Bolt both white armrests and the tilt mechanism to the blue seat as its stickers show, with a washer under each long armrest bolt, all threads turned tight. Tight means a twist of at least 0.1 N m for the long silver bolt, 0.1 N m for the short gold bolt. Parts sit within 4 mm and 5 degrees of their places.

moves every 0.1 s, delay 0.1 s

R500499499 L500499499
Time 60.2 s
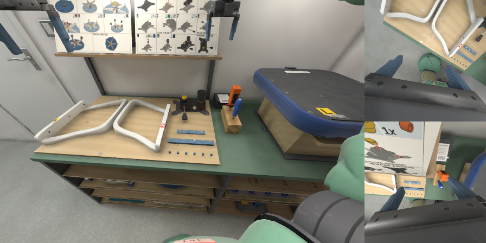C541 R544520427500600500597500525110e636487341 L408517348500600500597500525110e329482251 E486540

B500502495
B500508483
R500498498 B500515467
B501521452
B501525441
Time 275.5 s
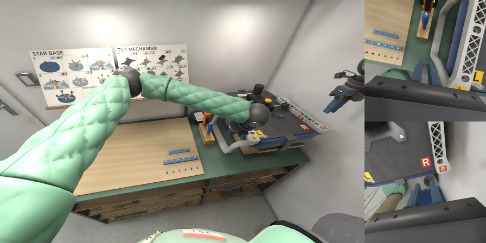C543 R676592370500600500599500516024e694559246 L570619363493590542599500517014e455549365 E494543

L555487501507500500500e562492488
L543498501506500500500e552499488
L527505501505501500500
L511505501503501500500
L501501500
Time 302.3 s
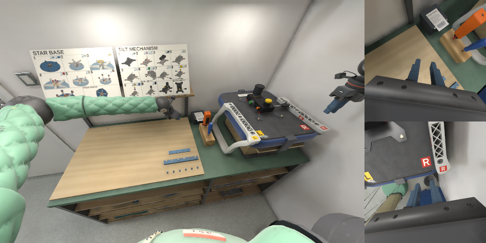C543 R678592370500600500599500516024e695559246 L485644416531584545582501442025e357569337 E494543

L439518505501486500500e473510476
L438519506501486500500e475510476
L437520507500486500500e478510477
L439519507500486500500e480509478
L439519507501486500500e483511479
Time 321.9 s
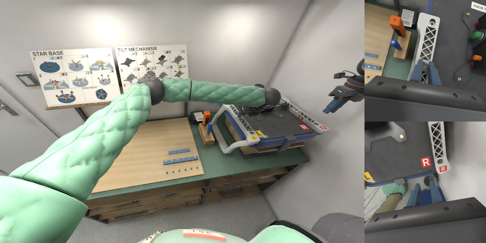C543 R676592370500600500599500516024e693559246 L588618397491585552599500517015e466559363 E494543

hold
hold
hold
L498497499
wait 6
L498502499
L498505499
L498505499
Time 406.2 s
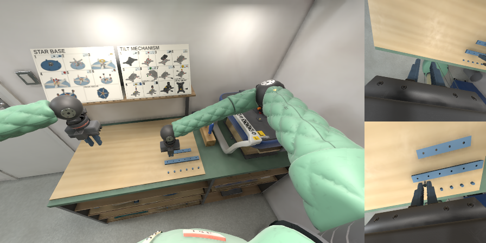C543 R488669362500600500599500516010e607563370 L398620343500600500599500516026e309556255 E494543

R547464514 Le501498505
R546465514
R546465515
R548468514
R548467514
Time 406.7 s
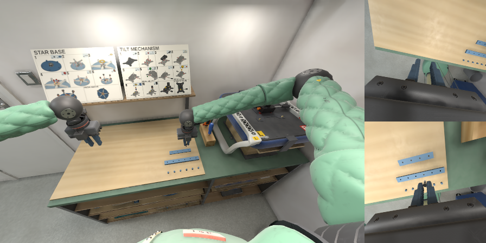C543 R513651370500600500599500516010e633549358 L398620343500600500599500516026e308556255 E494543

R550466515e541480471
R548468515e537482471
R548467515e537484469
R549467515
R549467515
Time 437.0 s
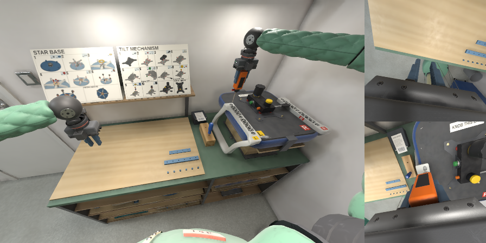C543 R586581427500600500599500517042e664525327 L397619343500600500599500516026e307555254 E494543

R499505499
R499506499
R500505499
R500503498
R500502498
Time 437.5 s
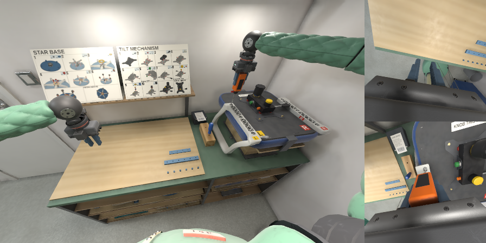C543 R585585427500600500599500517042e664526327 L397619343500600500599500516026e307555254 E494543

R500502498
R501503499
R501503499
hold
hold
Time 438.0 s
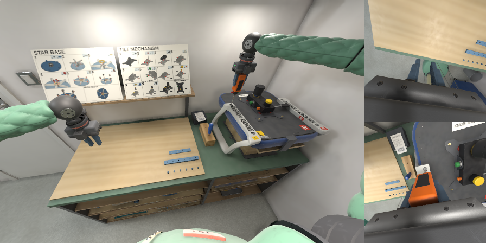C543 R585585428500600500599500517042e664527328 L397620343500600500599500516026e307555255 E494543

R501504499
hold
hold
hold
R501504499
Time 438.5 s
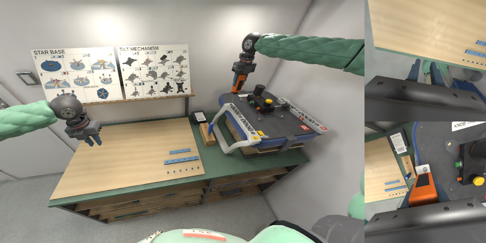C543 R585585428500600500599500517042e664527328 L397620343500600500599500516026e307555255 E494543

hold
hold
R501504498
hold
hold
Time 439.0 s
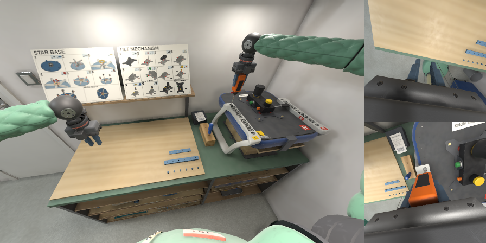C543 R585585428500600500599500517042e664527328 L397620343500600500599500516026e307555255 E494543

R501505499
hold
hold
hold
hold
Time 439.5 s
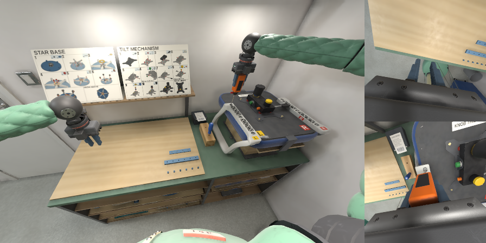C543 R585586428500600500599500517042e664527328 L397620343500600500599500516026e307555255 E494543

R501505498
hold
hold
R501505499
hold
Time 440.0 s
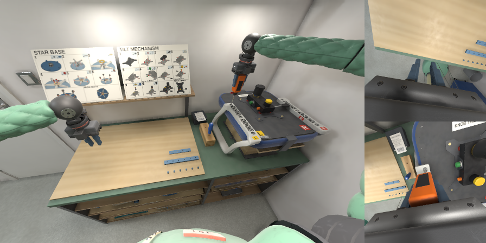C543 R585586428500600500599500517042e664527328 L397620343500600500599500516026e307555255 E494543

hold
hold
hold
hold
hold
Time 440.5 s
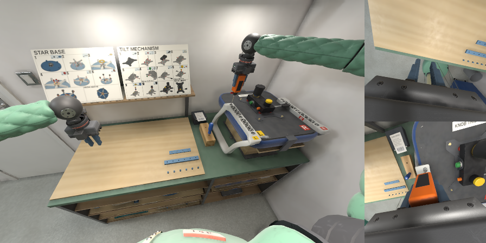C543 R585586428500600500598500517042e664527328 L397620343500600500599500516026e307555255 E494543

hold
hold
hold
hold
hold
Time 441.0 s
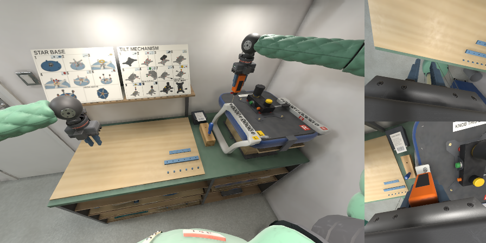C543 R585586428501600500598500518042e664527328 L397620343500600500599500516026e307555255 E494543

hold
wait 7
R502493499500499500500
R503483500500498500500
R511477506e494492505
R519481513e494493505
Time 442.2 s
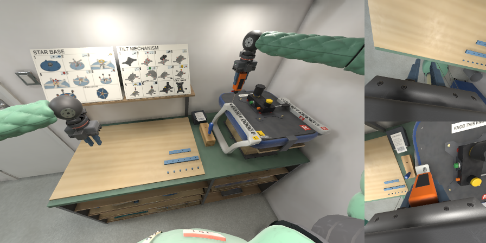C543 R587581429500600500598500519042e664525327 L397619343500600500599500516026e307555254 E494543

R529489522500501500500e492499509
R536497530500502500500e490503513
R538504534e488505516
R537508534e487507517
R532509529501501500500e486506518
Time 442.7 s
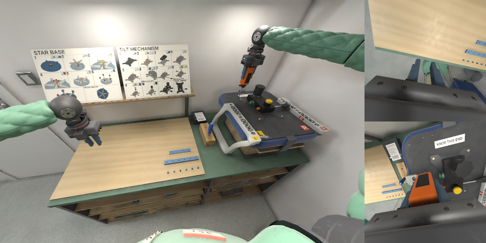C543 R605581445500600499598500518042e661527331 L397620343500600500599500516026e307555254 E494543

R525506522e487505516
R514502510e490503512
hold
R499496498
hold
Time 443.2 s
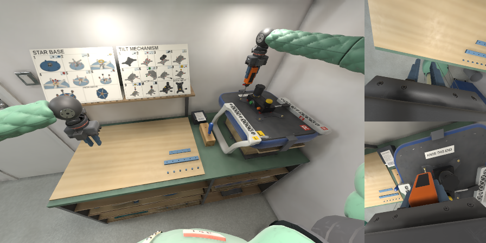C543 R612584451500600500599500517042e660527332 L397619343500600500599500516026e307555254 E494543

hold
hold
R499499500
hold
hold
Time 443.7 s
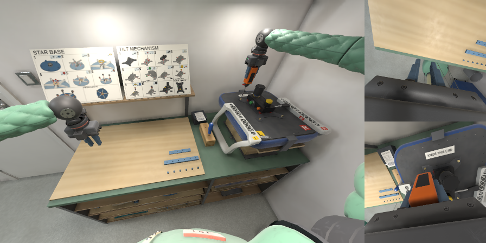C543 R612584451500600500599500517042e659527333 L397619343500600500599500516026e307555254 E494543

hold
hold
hold
hold
hold
hold
R500497498
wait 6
R499500499
R499504499
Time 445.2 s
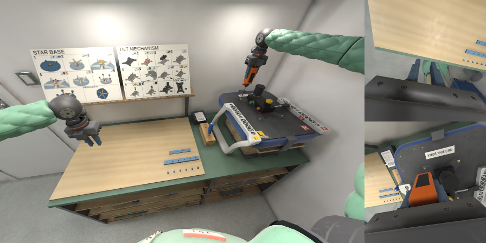C543 R611584451500600500599500517042e659527333 L397619343500600500599500516026e307555254 E494543

R500505498
R500504498
R500503499
R500503499
R500502498
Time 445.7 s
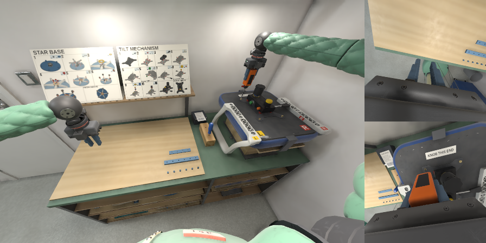C543 R611588451500600500599500517042e659529333 L397619343500600500599500516026e307555254 E494543

R500503498
R500503499
hold
R500504499
hold
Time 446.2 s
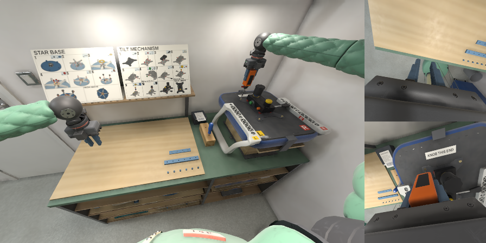C543 R611588452501600500599500517042e659529334 L397620343500600500599500516026e307555255 E494543

hold
R501504499
hold
hold
R500504499
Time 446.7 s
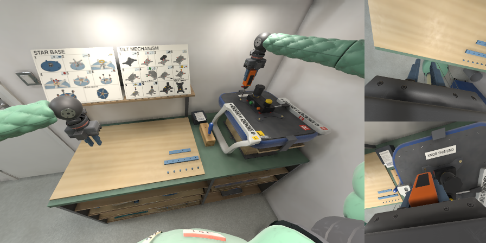C543 R612588452500600500599500517042e659529334 L397620343500600500599500516026e307555255 E494543

hold
R500505499
hold
hold
hold
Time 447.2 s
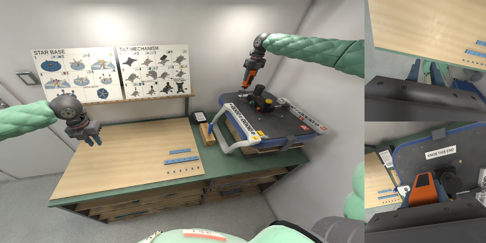C543 R612588452501600500599499517042e659529334 L397620343500600500599500516026e307555255 E494543

R501505498
hold
hold
R500505499
hold
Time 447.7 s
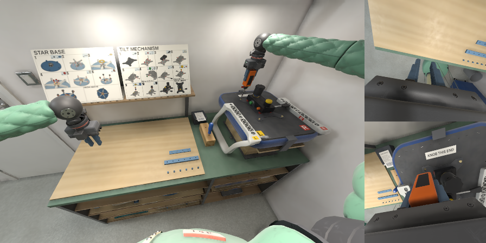C543 R612588452501600500599500517042e659529334 L397620343500600500599500516026e307555255 E494543

hold
R501505499
hold
hold
R500505498
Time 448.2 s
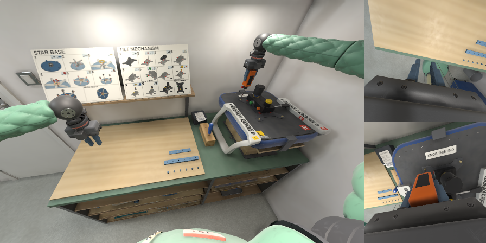C543 R612588452500600499599500517042e659529334 L397620343500600500599500516026e307555255 E494543

hold
hold
R501504499
hold
hold
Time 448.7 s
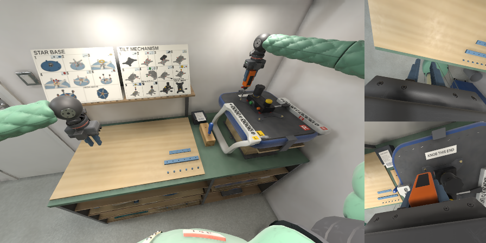C543 R612589452500600500599500517042e659530334 L397620343500600500599500516026e307555255 E494543

hold
hold
hold
hold
hold
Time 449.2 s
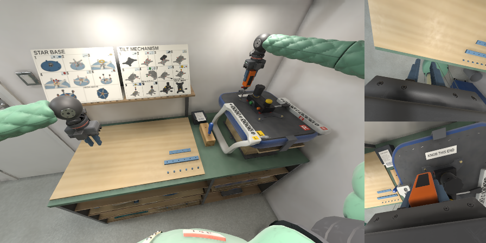C543 R612589452501600500598500518042e659530334 L397620343500600500599500516026e307555255 E494543

hold
hold
hold
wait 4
R500491497500500500500
R498480494500498500500e496493502
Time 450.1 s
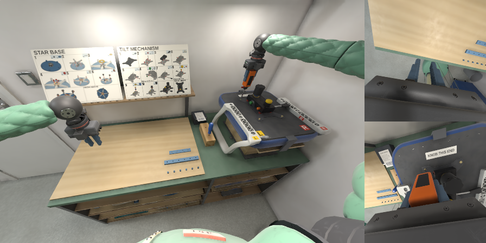C543 R612589452501600500598499518042e660530334 L397620343500600500599500516026e307555255 E494543

R496472479500499501500e504491494
R494475462e513494484
R499483447500501500500e522500473
R505490440e526505467
R511496440499501500500e528509462
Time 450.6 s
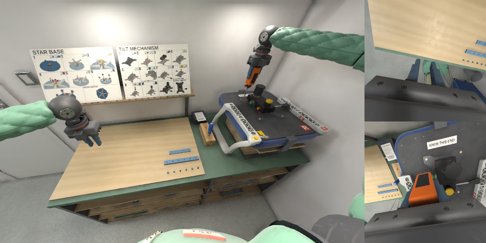C543 R610579434501600500598499519042e671528318 L397619342500600500599500516026e307555254 E494543

R513501440499501500500e527513461
R515505441499501501500e526516459
R516507443e523518460
R516507448499501500500e520517462
R513506459e513512472
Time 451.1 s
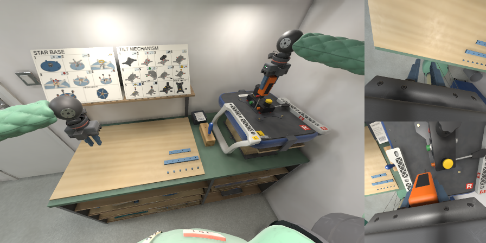C543 R618582404500600500598500517042e686537294 L397620343500600500599500516026e307555254 E494543

R507503477
R502500492
hold
hold
hold
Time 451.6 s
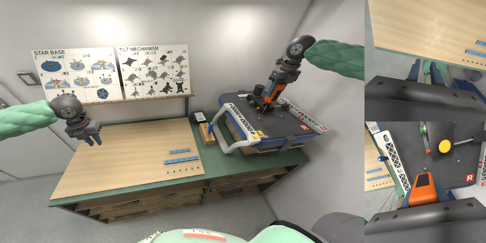C543 R621584396500600499599500517042e688539289 L397620344500600500599500516026e307555255 E494543

R500497497
hold
hold
hold
hold
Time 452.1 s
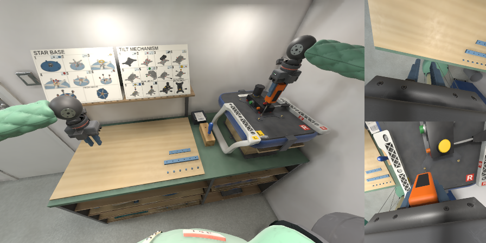C543 R621584396500600499599500517042e688539289 L397619343500600500599500516026e307555255 E494543

hold
hold
R499497498
hold
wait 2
R498500499
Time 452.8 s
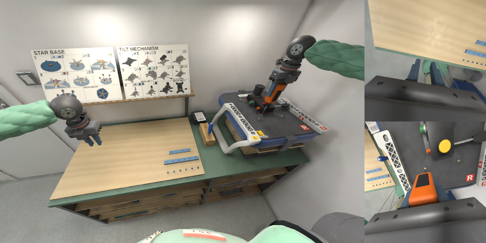C543 R621584396500600499599500517042e688539289 L397619343500600500599500516026e307555255 E494543

R498503498
R499504498
R500503498
R499503499
R499503499
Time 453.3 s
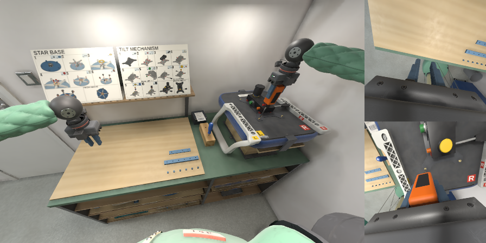C543 R620587396500600499599500517042e688540289 L397619343500600500599500516026e307555255 E494543

R499502499
R499502498
R499501498
hold
R500502499
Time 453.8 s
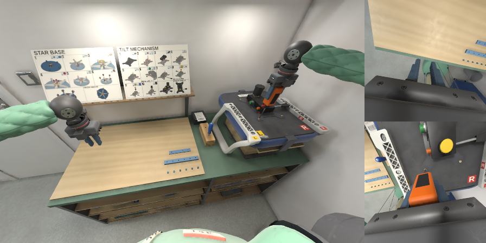C543 R620588396501600500599499517042e688540289 L397620344500600500599500516026e307555255 E494543

hold
hold
R499502498
hold
hold
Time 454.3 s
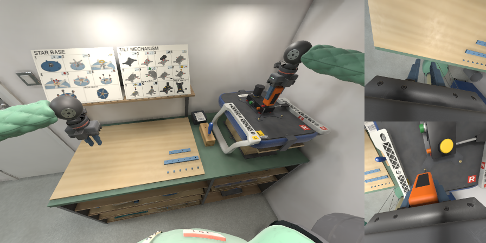C543 R620588396501600500599499517042e688540289 L397620344500600500599500516026e307555255 E494543

R500503498500500501500
hold
hold
hold
R499503499
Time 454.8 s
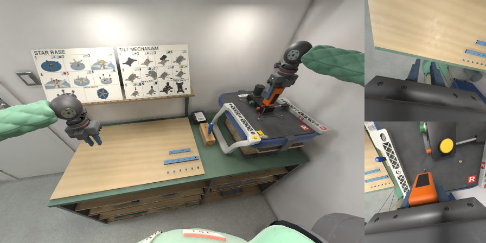C543 R621588396501600500599499517042e688540289 L397620344500600500599500516026e307555256 E494543

hold
hold
R500503498
R500504498
hold
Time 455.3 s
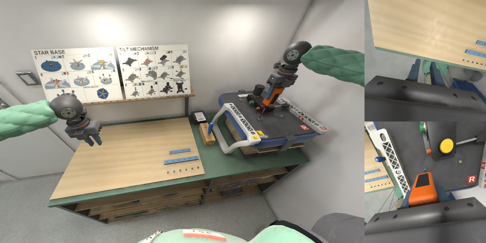C543 R621588396501600500599499517042e688540289 L397620344500600500599500516026e307555256 E494543

hold
hold
hold
hold
hold
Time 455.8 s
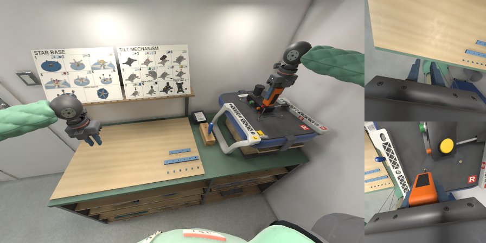C543 R620589396501600500599499517042e688540289 L397620344500600500599500516026e307555256 E494543

hold
hold
hold
hold
hold
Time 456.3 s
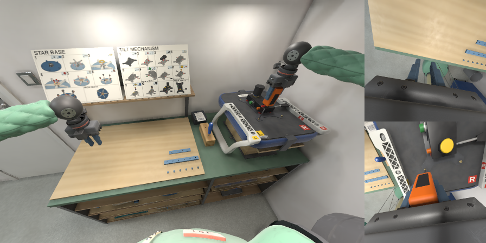C543 R620589396501600500599499517042e688540289 L397620344500600500599500516026e307555256 E494543

hold
hold
hold
hold
hold
